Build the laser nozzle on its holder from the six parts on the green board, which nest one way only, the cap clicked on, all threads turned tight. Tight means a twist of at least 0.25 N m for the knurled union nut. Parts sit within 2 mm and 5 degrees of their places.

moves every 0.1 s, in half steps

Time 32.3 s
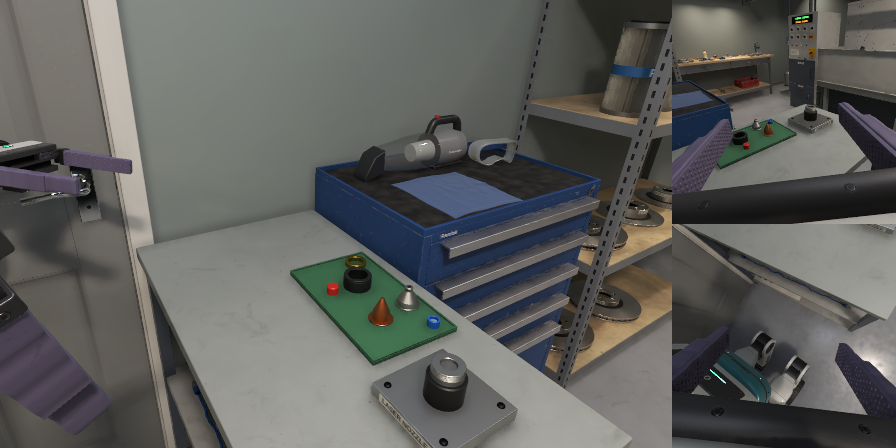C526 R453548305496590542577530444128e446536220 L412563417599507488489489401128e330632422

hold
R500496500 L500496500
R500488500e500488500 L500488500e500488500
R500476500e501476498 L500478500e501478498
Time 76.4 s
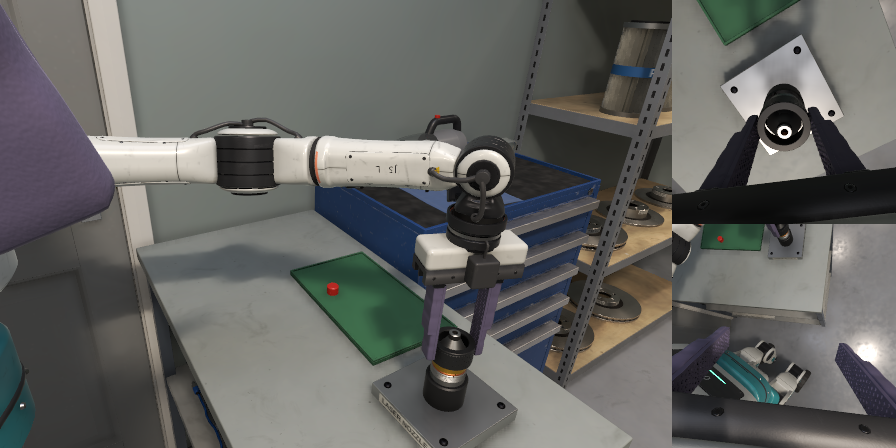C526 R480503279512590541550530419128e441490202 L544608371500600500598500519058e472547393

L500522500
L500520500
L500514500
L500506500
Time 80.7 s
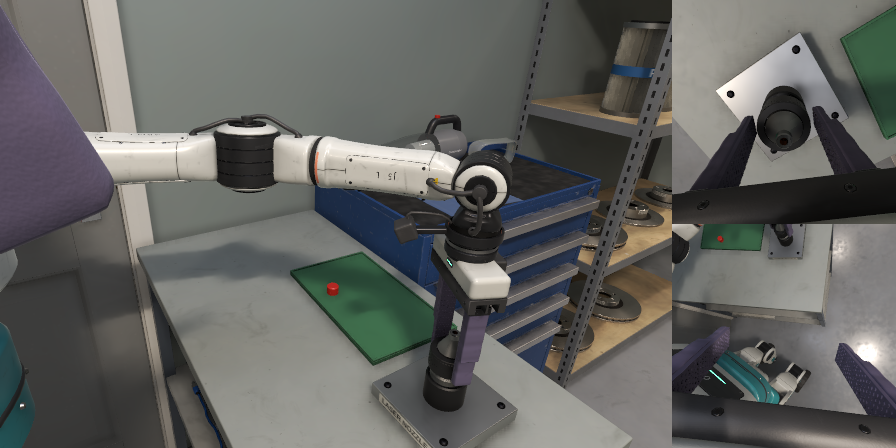C526 R480503279512590541550530419128e441490202 L544611371500600500475500597069e472546394

L500500500500396500500
L500500500500396500500
L500500500500396500500
L500500500500396500500
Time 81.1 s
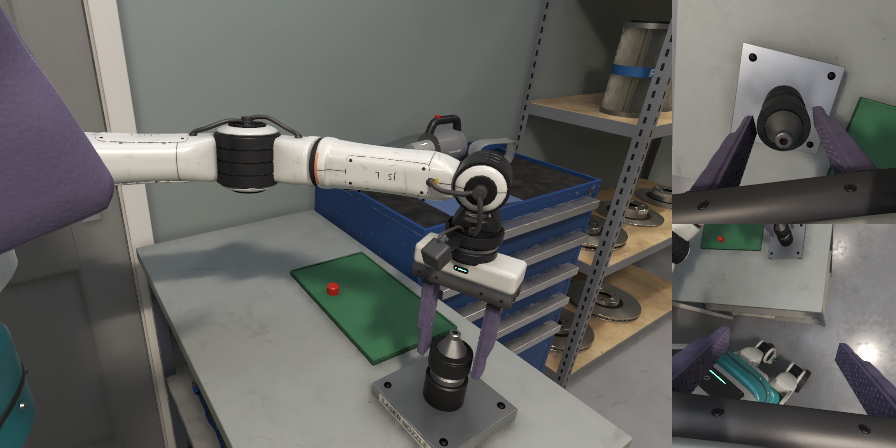C526 R480503279512590541550530419128e441490202 L544611371500600500413500550069e472546394

L500500500498396499500
L500500500498394499500
L500502500500394500500
L500502500500396500500
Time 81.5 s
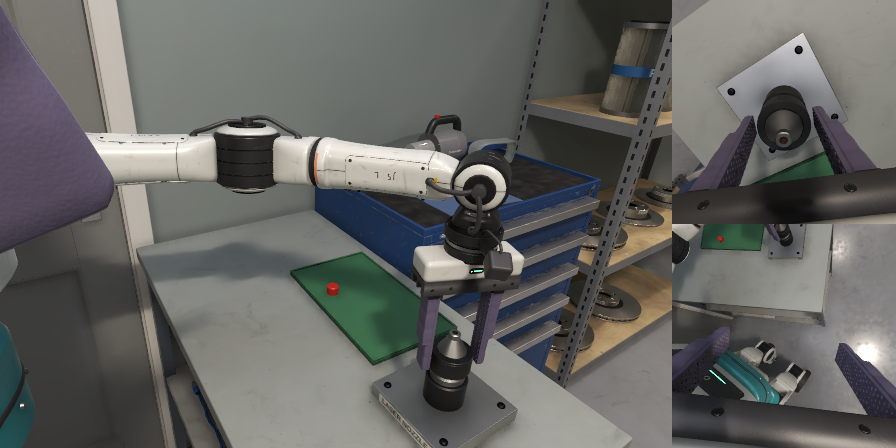C526 R480503279512590541550530419128e441490202 L544611371500600500404500471069e472546394

L500500500500396500500
L500500500500396500500e501508498
L501500498500396500500
L500500500500396500500
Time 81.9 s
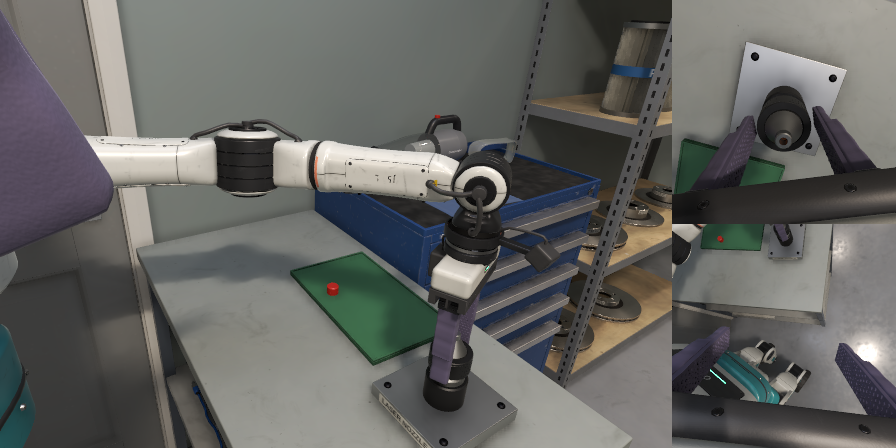C526 R480503279512590541550530419128e441490203 L544612371500600500454500411069e472548394

L500498500500396500500
L500500500500396500500
L500500500498396499500
L500500500500396500500
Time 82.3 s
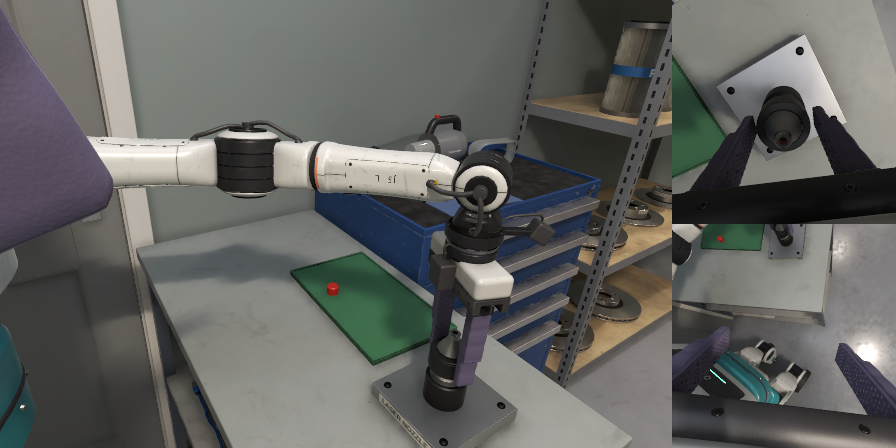C526 R480503279512590541550530419128e441490203 L544611371500600500532500405069e472548394

L499500502500396500500
L500500500500396500500
L500500500500396500500
L501500498500396500500
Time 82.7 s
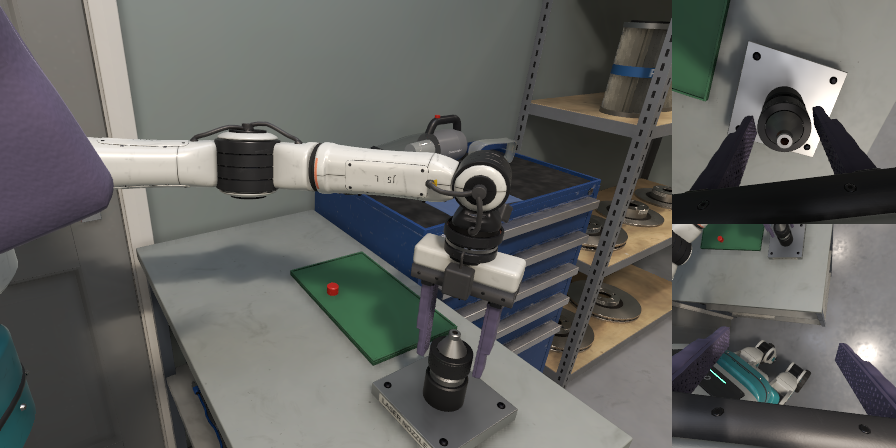C526 R480503279512590541550530419128e441490203 L544611371500600500590500457069e472548394

L500500500500396500500
L500500500499396502500
L500502500499396502500
L500502500500396500500
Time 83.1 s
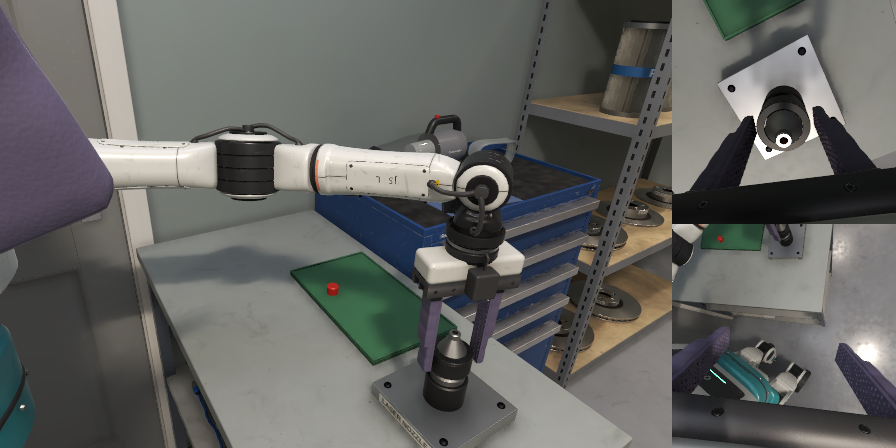C526 R480503279512590541550530419128e441490203 L544611371500600500594500535069e472549393

L500500500500402500500
L500500500500440500500
L498500499500480500500
hold
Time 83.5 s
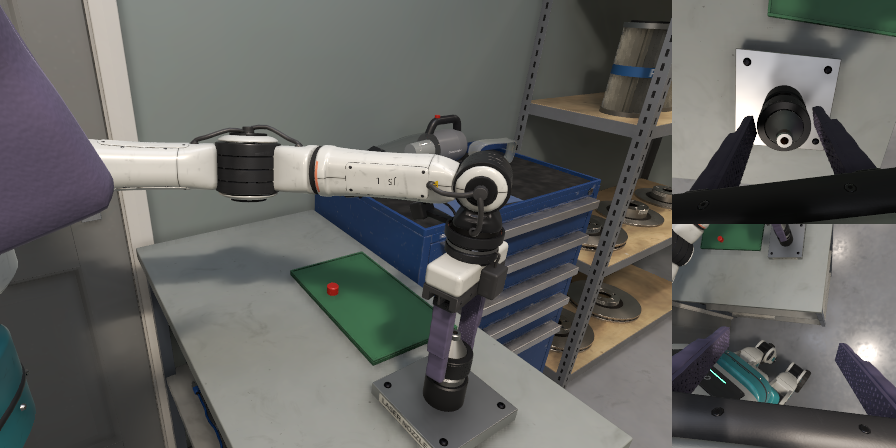C526 R480503279512590541550530419128e441490203 L544612371500600500568500574069e472549393

L499500502500500500479
hold
hold
hold
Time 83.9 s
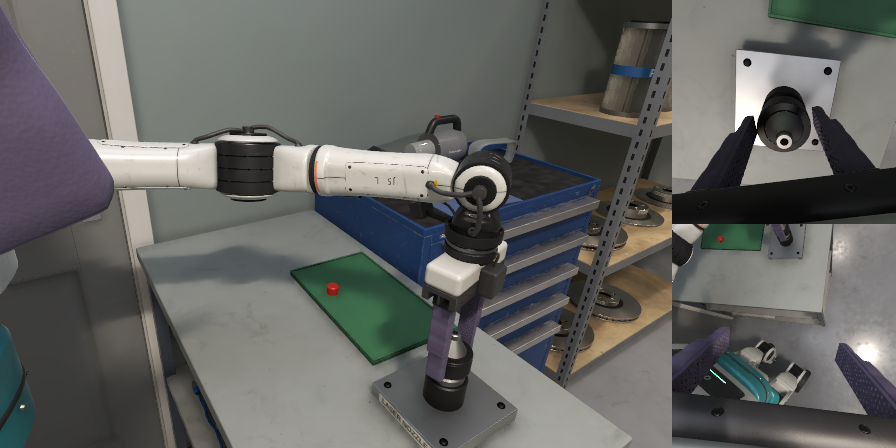C526 R480503279512590541550530419128e441490203 L544612371500600500568500574059e472549394

hold
hold
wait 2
L500500500500546500500
L500500500500592500500
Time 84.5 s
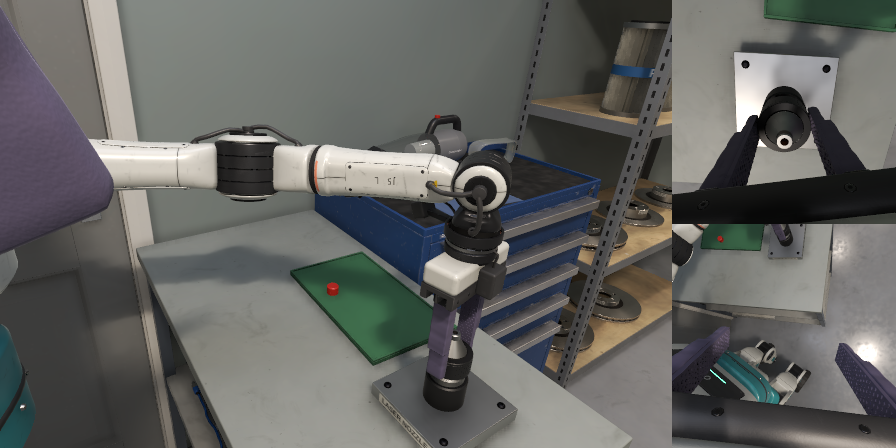C526 R480503279512590541550530419128e441490203 L544612371500600500577500563058e472549394

L500500500500608500500
L500500500500608500500
L500500500500608500500
L500500500500608500500
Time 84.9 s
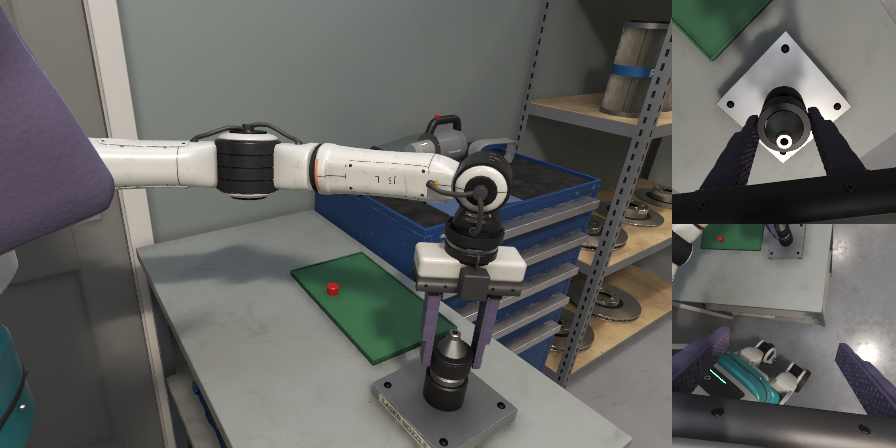C526 R480503279512590541550530419128e441490203 L544612371500600500599500486058e472548393

L500500500500608500500
L500500500500610500500
L500500500500610500500
L500500500500608500500
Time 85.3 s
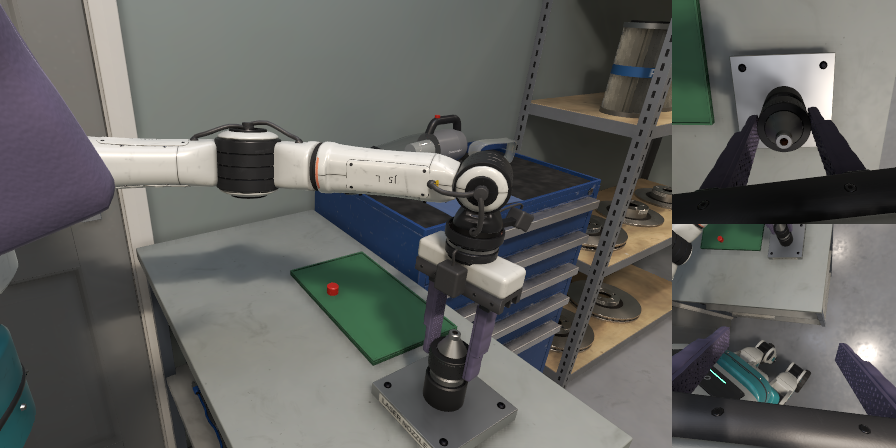C526 R480503279512590541550530419128e441490203 L544612371500600500556500417058e472548393

L500500500500608500500
L500500500500608500500
L500500500500608500500
L500500500500608500500
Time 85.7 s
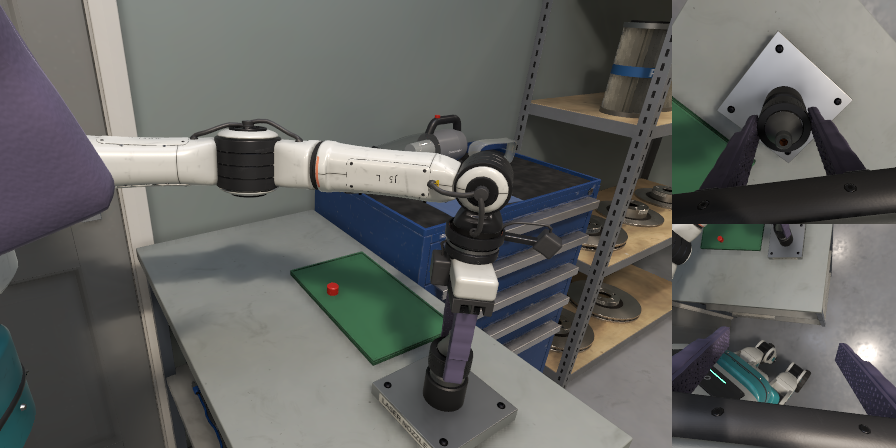C526 R480503279512590541550530419128e441490203 L544612371500600500476500403058e472547393

L500500500500608500500
L499500502498608499500
L499500502498610499500
L499500502500610500500
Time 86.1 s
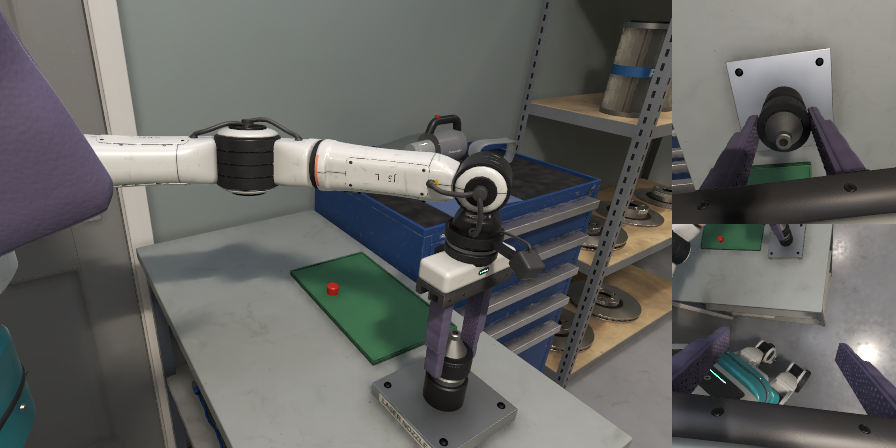C526 R480503278512590541550530419128e441490203 L544612371500600500412500453058e472547394

L499500502500608500500
L499500502500608500500
L499500502500608500500
L499500502500608500500
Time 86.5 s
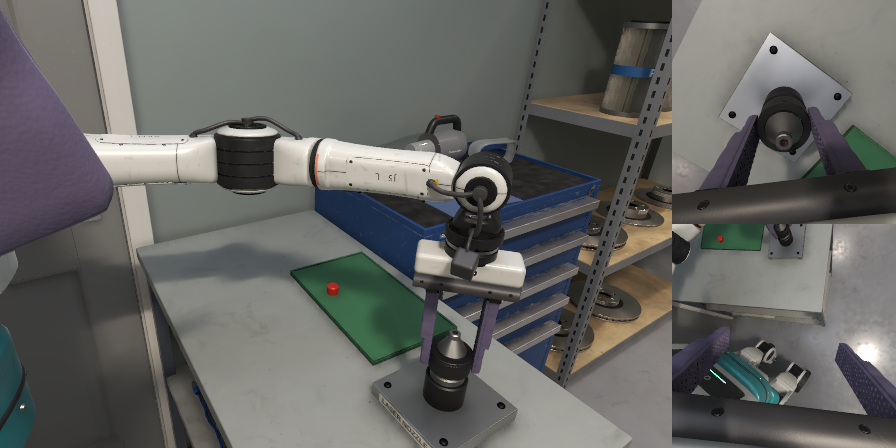C526 R480503278512590541550530419128e441490203 L544612371500600500406500533058e472546394

L499500502501608498500
L502500501501608498500
L502500501500608500500
L502500501500604500500
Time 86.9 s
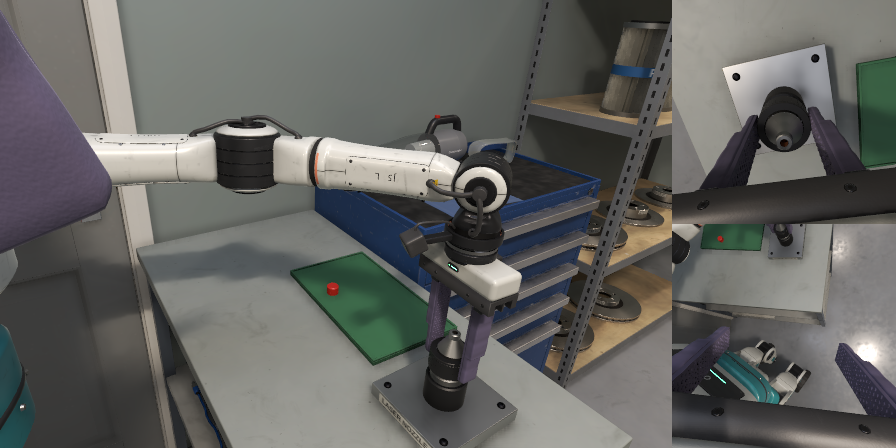C526 R480503279512590541550530419128e441490203 L544612371500600500461500592058e472546394

L502500501500586500500
L502500501500562500511
L502500501500532500500
L502500501500510500500
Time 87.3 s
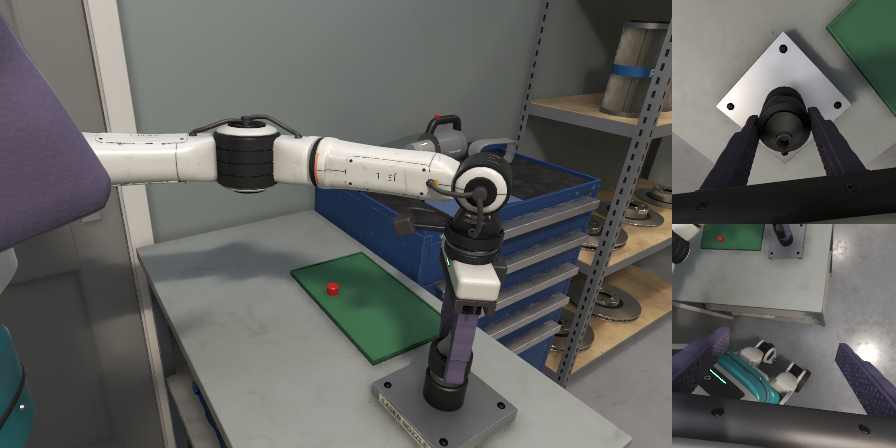C526 R480503279512590541550530419128e441490203 L543612371500600500508500600058e472546394

hold
hold
hold
hold
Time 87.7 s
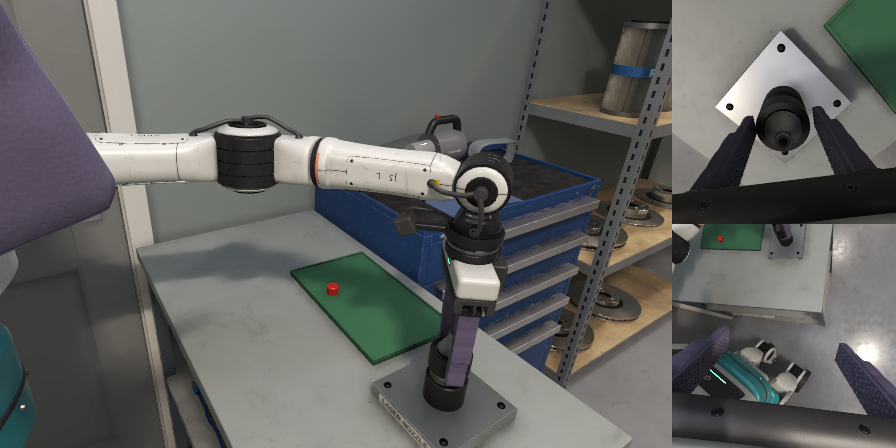C526 R480503279512590541550530419128e441490203 L544612372500600500509500600069e472546394

hold
L498500499500456500500
L500500500500410500500
L500500500500396500500
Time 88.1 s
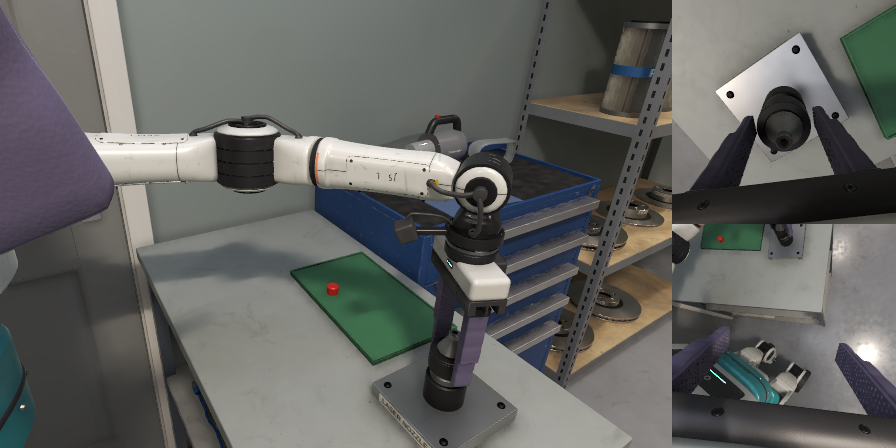C526 R480503279512590541550530419128e441490203 L544612371500600500475500597069e472546394

L500500500500396500500
L500500500500396500500
L500500500498394499500
L498500499498394499500
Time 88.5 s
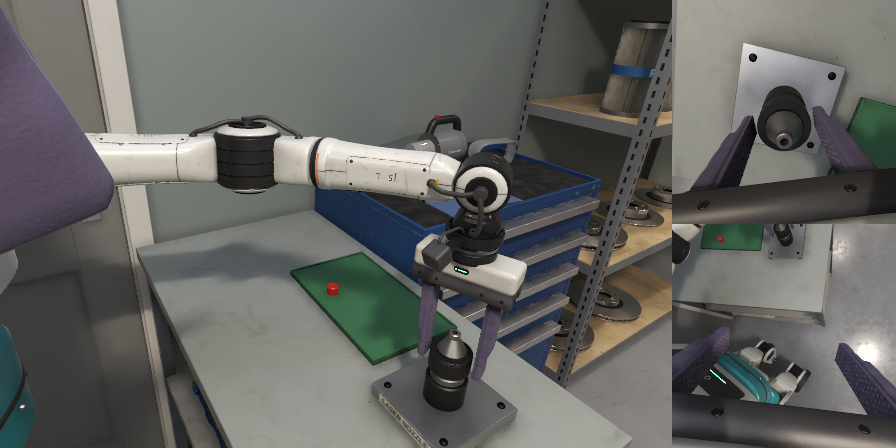C526 R480503279512590541550530419128e441490203 L544612371500600500413500549069e472546394

L500500500500396500500
L501500498500396500500
L501500498500396500500
L500500500500396500500e501508498
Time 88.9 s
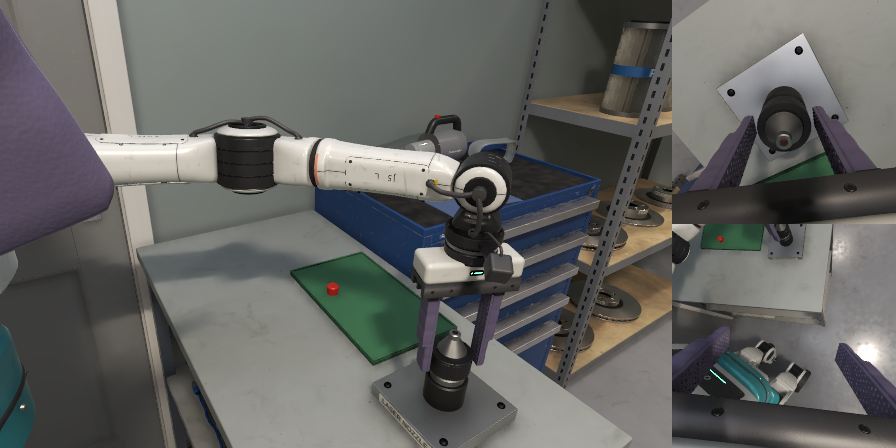C526 R480503279512590541550530419128e441490203 L544612371500600500404500472069e472546394

L500500500500396500500
L500502500500396500500
L500500500500396500500
L500500500500396500500
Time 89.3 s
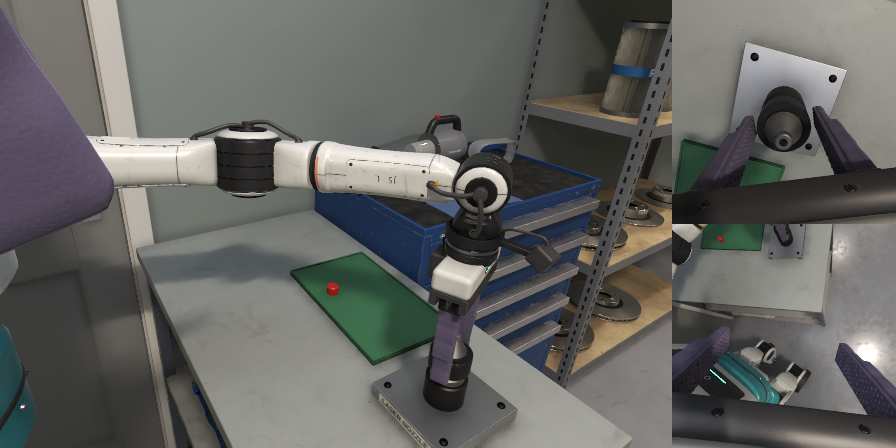C526 R480503279512590541550530419128e441490203 L544612371500600500454500411069e472548393

L499500502500396500500
L500500500500394500500
L500500500500394500500
L500500500500396500500
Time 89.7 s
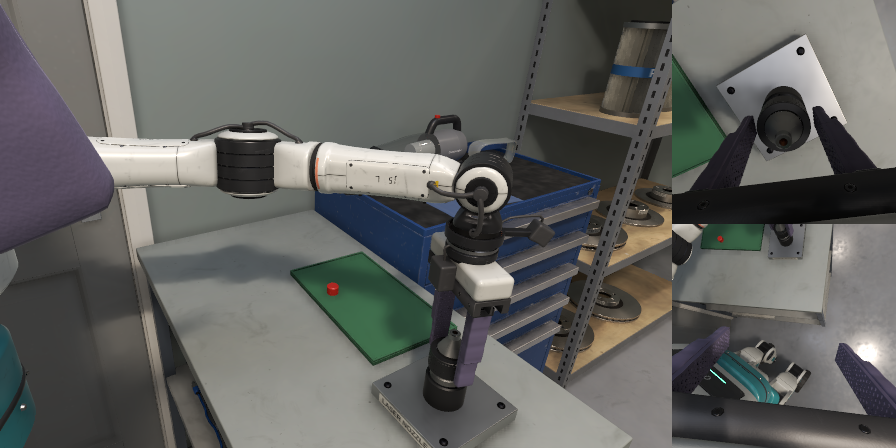C526 R480503279512590541550530419128e441490203 L544612371500600500532500405069e472548393

L500500500500396500500
L500500500500396500500
L499500502500396500500
L499500502500396500500
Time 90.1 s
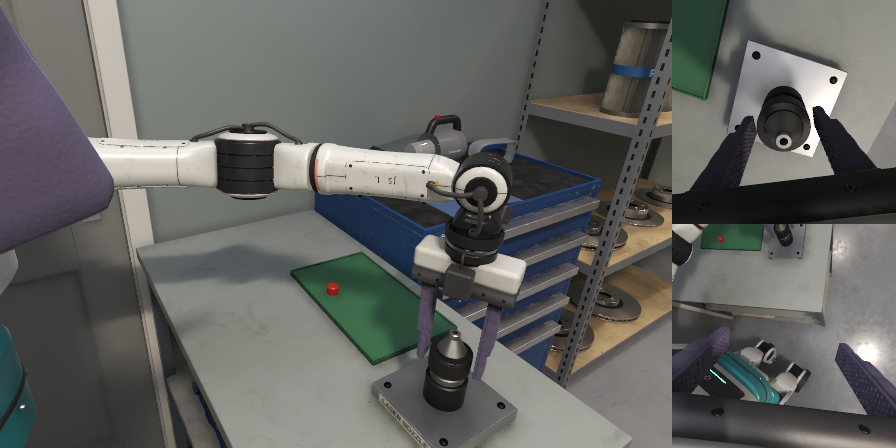C526 R480503279512590541550530419128e441490203 L544612371500600500590500457069e472548394

L500500500500396500500
L501500498500396500500
L501500498500396500500
L500500500500396500500
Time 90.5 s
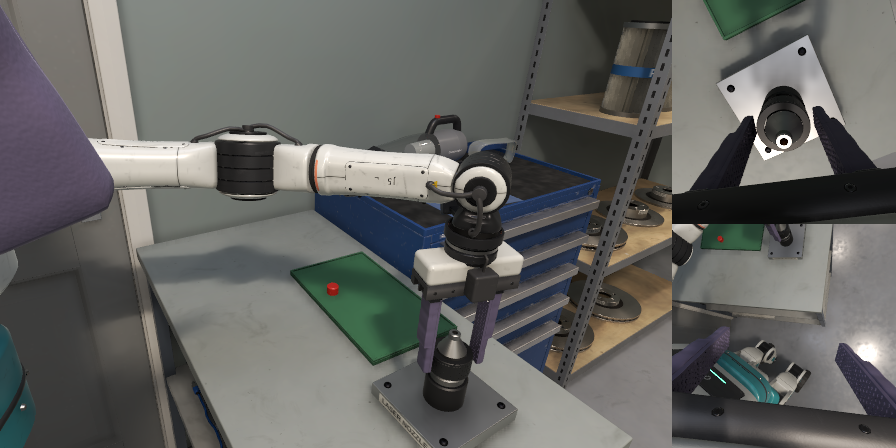C526 R480503279512590541550530419128e441490203 L544612371500600500593500535069e472549394

L498500499500402500500
L498500499499440502500
L500500500499480502500
hold
